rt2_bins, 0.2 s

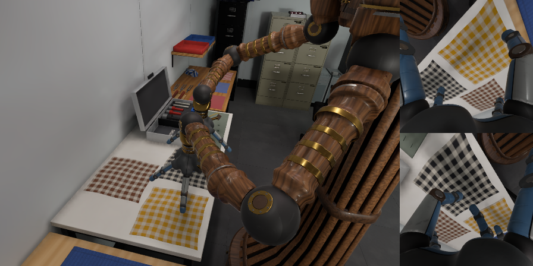R 529 -69 959, 0 0 -100, 0 100 0, 30, tips 0 -25 179, 146 0 158, 0 25 179, -146 0 158. L 530 192 959, 0 0 -100, -1 100 0, 195, tips 0 110 179, 146 0 158, 0 -110 179, -145 0 158. Base. Camera 424 874 1640, 9 -84 -53, -99 -14 6

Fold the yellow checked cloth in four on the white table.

0 128 128 128 128 128 128 216 128 128 128 128 128 128 128 128 128 128 128 128 128 128 128 128 128 128 0 128 128 128 128 128 128 128 128 128 128 128 128 132 171 125
